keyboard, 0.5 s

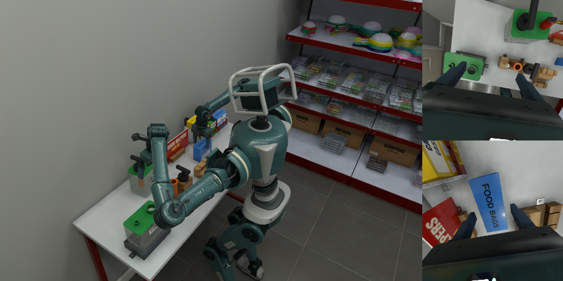R -27 1070 1387, -1 100 0, 83 1 -56, 76. L -222 848 932, -21 97 14, 55 0 84, 110. Base. Camera 1170, 2 60 80, 100 -3 0

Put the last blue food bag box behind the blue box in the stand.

R> f12 l1
